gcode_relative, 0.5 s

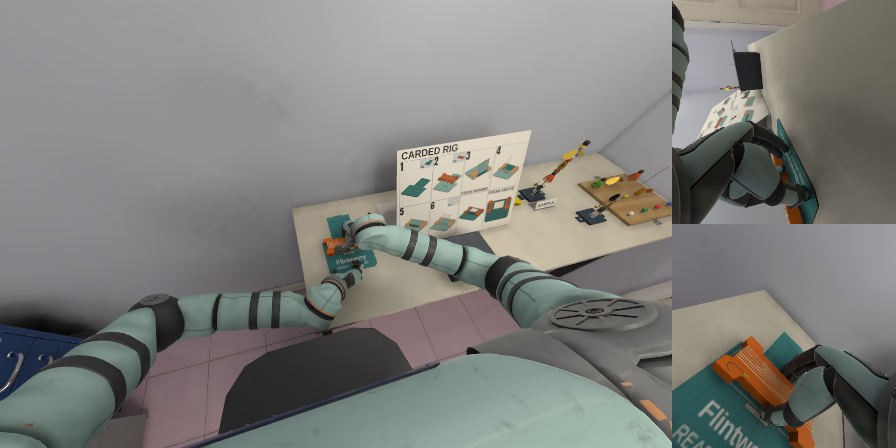R 437 -160 17, -5 4 -100, 100 -1 -5, 38, tips 13 13 105, 17 64 105, 3 64 106. L 354 -126 14, 73 0 -69, -4 100 -5, 48, tips 13 -9 105, 17 -70 105, 4 -70 105. Base. Head -15 51. Camera 98 -21 628, 56 -16 -82, -26 -97 2

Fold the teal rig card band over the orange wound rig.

T1 G91 G1 X-1.1 Y0.4 Z-1.7 A0.2 B0.2 C0.0 S21.9
T1 M100 (thumb) 0.0 3.1 -0.5
T1 M100 (index) 0.0 -1.1 0.3
T1 M100 (middle) 0.5 -1.3 -0.4
T2 G91 G1 X2.1 Y0.9 Z-8.8 A0.0 B0.0 C0.0 S48.6
T2 M100 (thumb) 1.3 0.7 -0.3
T2 M100 (index) 1.1 -0.7 -0.5
